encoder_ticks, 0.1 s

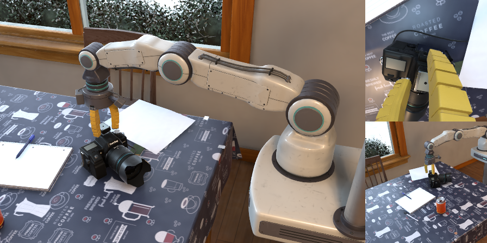R joints 7 76 28 75 -6, 658 -77 121, 1 0 -100, -3 -100 0, 50. Torso joints 513. Camera 95 873 876, 25 -79 -56, -95 -30 -1
2132,2912,2372,2901,1984,50,513

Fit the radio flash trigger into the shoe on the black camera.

2132,2899,2378,2907,1984,49,513
